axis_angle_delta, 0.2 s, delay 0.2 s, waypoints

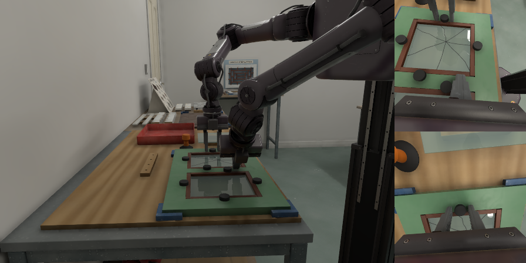R 365 -331 45, 0 0 -100, -90 43 0, 34. L 392 -142 46, -27 -56 -78, -90 44 -1, 0. Camera 833 484 330, -43 -87 -23, -89 45 -2

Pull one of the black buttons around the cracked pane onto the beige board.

right position: 0.1 -0.1 -0.1; rotation: -0.07 -0.81 -0.58 0.1; gripper: 0.0
left position: -0.1 0.1 -1.4; rotation: 0.92 -0.20 0.35 1.5; gripper: 0.0
